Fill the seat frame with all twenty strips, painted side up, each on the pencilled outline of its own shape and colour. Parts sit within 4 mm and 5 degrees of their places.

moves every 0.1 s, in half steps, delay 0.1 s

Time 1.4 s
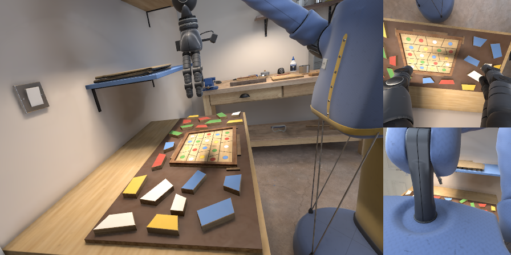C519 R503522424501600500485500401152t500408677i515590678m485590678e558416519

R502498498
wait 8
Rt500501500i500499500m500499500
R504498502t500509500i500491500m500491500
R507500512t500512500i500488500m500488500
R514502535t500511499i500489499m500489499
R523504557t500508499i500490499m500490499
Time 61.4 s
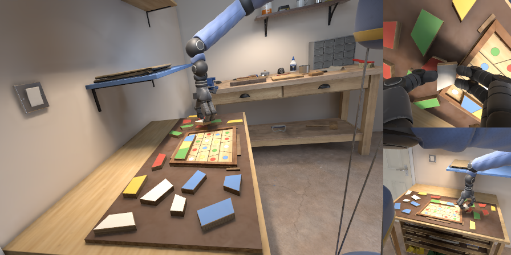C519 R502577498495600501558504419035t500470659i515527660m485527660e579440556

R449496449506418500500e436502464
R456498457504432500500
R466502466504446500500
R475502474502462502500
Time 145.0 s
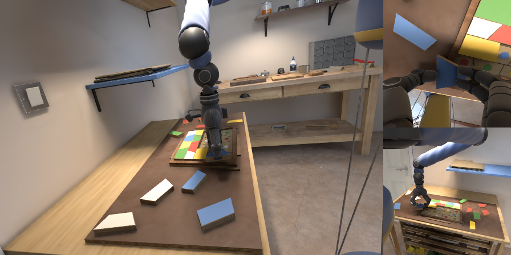C519 R509578410500600499523501597039t500468659i515530660m485530660e523438503

R485498583502604500500e551514577
R485498581502602500500e552512573
R485498579500602500500e552508567
R485498575500598500500e550504563
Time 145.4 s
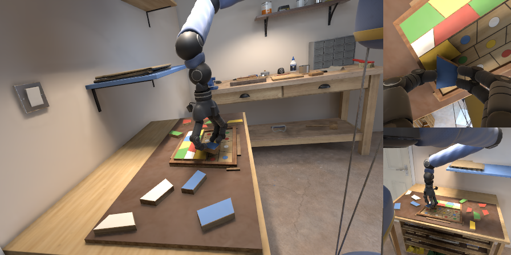C519 R505578428500600499584500554039t500468659i515530660m485530660e534440519

R486498567500588500500
R488498559502576500500
R491500550502562500500
R494502536502546502500
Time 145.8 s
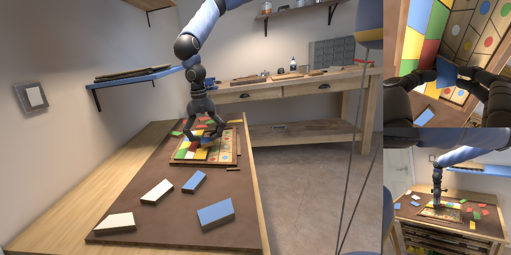C519 R502579442500600500600500494039t500468659i515530660m485530660e543441528

R497502524502534502500
R497500512500520500500
R500500506500510500500
R502500502
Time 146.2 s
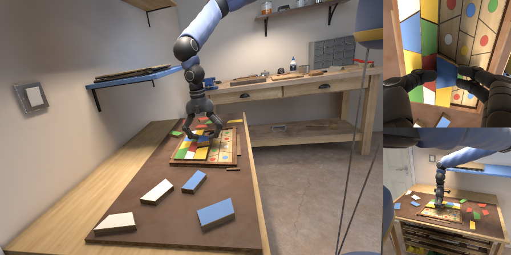C519 R501579445500600500598500481039t500468659i515530660m485530660e545442531

hold
R502498498500500500500
hold
R502496498
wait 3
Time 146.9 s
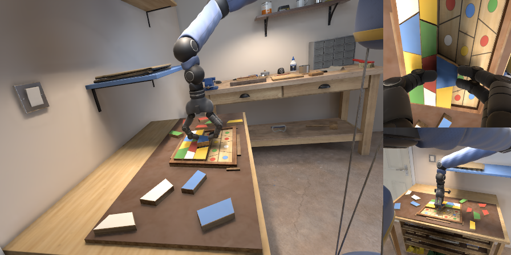C519 R501580445500600500598500481039t500468659i515530660m485530660e545442531

R500500498
R500502500
R502506500
R502510498
R498510496e492502492
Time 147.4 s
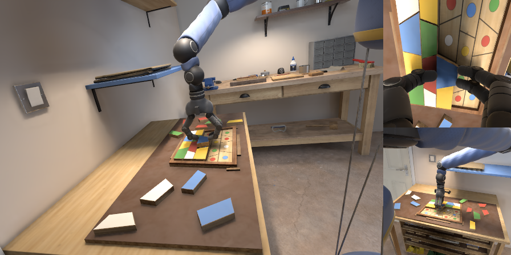C519 R501581446500600500598500481039t500468659i515530660m485530660e545443530

R496506494
R498506494
R502510496
R502510498
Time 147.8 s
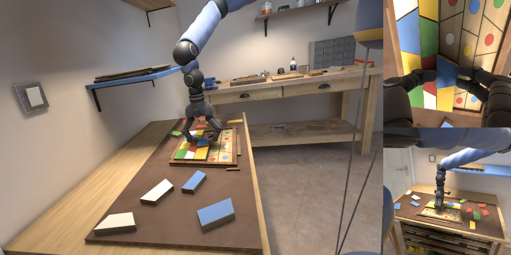C519 R500584445500600500598500481039t500468659i515530660m485530660e544444529

R502506498
R502502498
hold
hold
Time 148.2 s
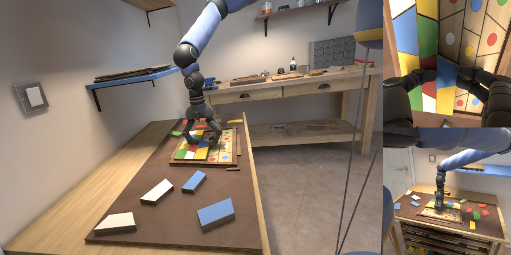C519 R500585445500600500598500481039t500468659i515530660m485530660e544444529

Rt500504498i500497499m500497499
Rt500501500i500499500m500499500
Rt500498500i500502500m500502500
Rt500497500i500503500m500503500
Rt500495500i500505500m500505500
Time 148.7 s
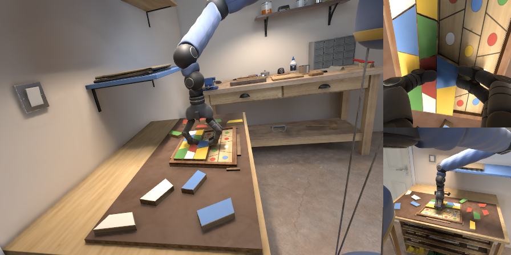C519 R500585445500600500598500481040t500468658i515531660m485531660e544444529

Rt500496501
Rt500496501
hold
R502494498t500497501
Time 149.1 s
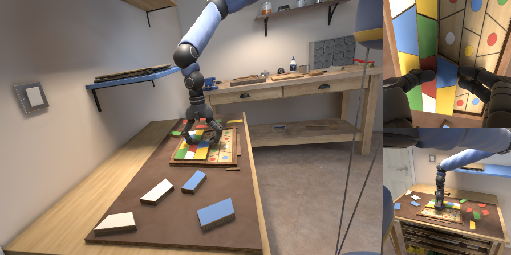C519 R500585445500600500598500481049t500464659i515535660m485535660e544444529

R502488498
R500480496500502500500t500499501
R497474490500504500500t500501500
R487478475500510500500
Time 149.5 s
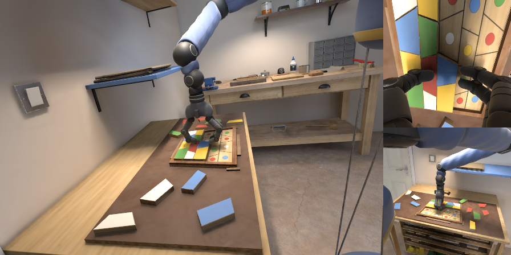C519 R500582444500600500598500479051t500462660i515535660m485535660e544443529

R473488456500518500500
R458494433500528500500t500501500
R445496413500536500500
R438498400502542500500e433516412
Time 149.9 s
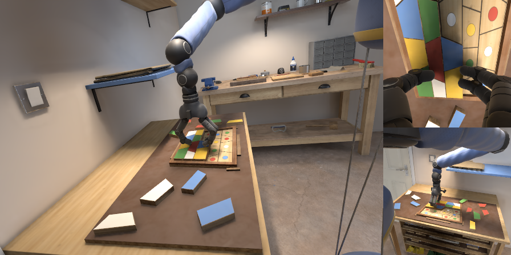C519 R491581431500600499592499461050t500463659i515535660m485535660e534446518

R434498398502544500500e434516404
R434496396500544502500e442522404
R434494396500544502500e448524405
R434496398500544502500e450524399
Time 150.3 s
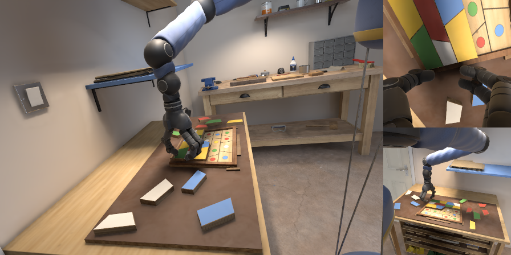C519 R477581409501600500574499433049t500463659i515535660m485535660e521449497

R432496396500546502500e454524395
R434496394500546502500e458524391
R434496394500544502500e463524388
R434496396500544502500
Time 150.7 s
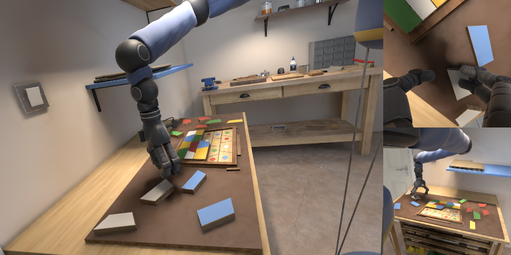C519 R462581387501600500547499412049t500463659i515535660m485535660e512454474

R432496396500544502500
R434498398502544502500
R436502398500542504500
R443506410500538504500
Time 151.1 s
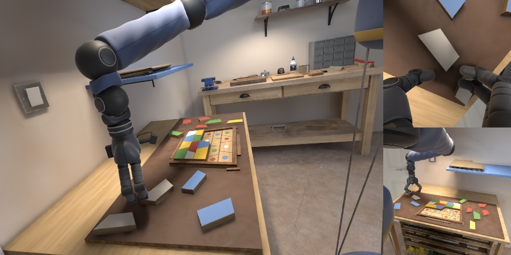C519 R447581365501600500516500401049t500463659i515535660m485535660e507458448

R454510429500532504500
R469510450502522504500
R484508473500512502500
R493504490500504502500
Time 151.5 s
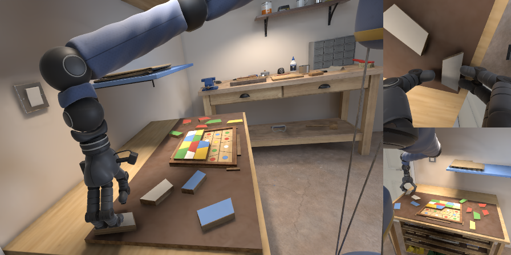C519 R440584353501600500498500400049t500463659i515535660m485535660e507462431

hold
hold
hold
hold
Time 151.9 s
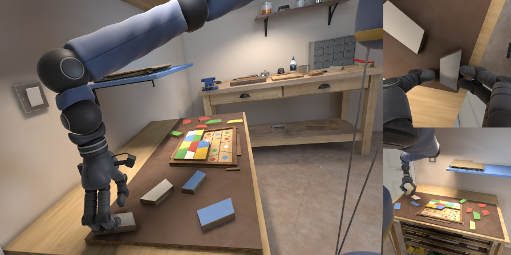C519 R439584353500600500498500400049t500463659i515535660m485535660e507462431

hold
R502502494
R501510490
R503516490
R504516494
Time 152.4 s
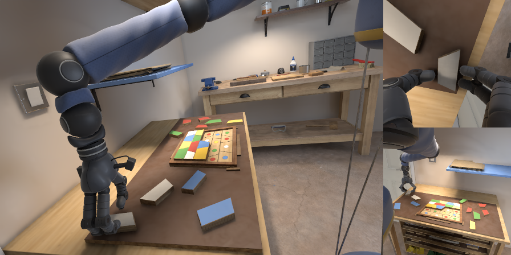C519 R439587352500600500498500400049t500463659i515535660m485535660e507463428

R504508498
hold
hold
R502498498
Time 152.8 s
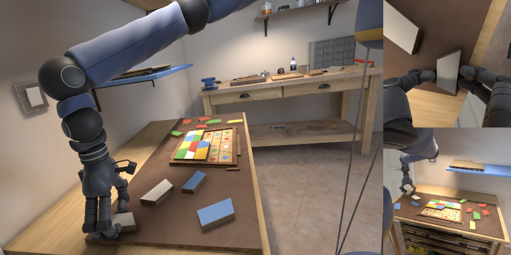C519 R439588352500600500498500400049t500463659i515535660m485535660e507464428

Rt500504499i500496499m500496499
Rt500512499i500489499m500489499
Rt500502500i500499500m500499500
Rt500504500i500498500m500498500
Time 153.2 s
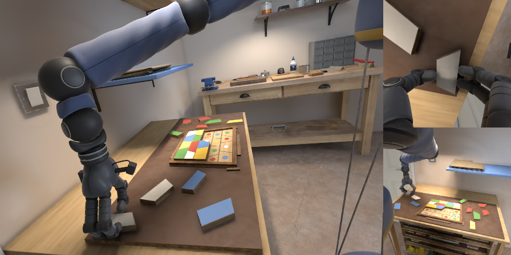C519 R439588352500600500498500400040t500468659i515531660m485531660e507464428

Rt500502498
Rt500504498i500497499m500497499
Rt500504498i500496499m500496499
hold
